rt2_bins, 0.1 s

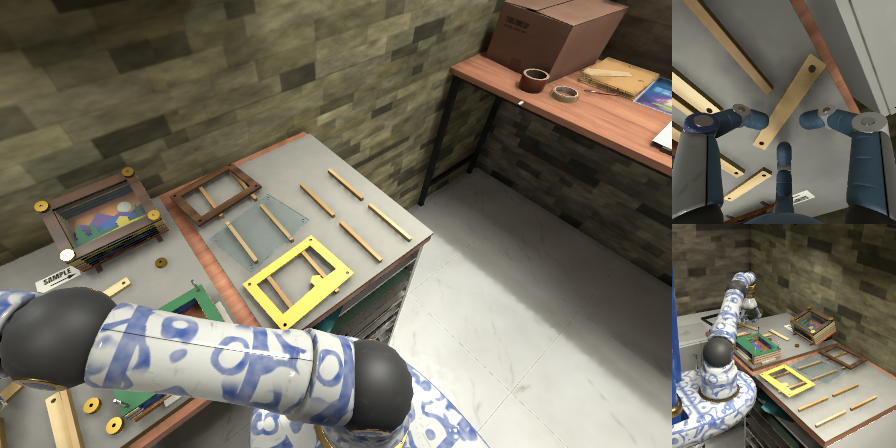R 475 476 50, -1 0 -100, 93 38 -1, 38, tips 0 -27 132, 24 13 132, -23 13 132. Base. Camera 0 103 662, 50 -40 -77, -63 -78 0

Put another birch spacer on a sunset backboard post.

0 128 128 128 128 128 128 187 128 128 128 128 128 128 128 128 128 128 128 128
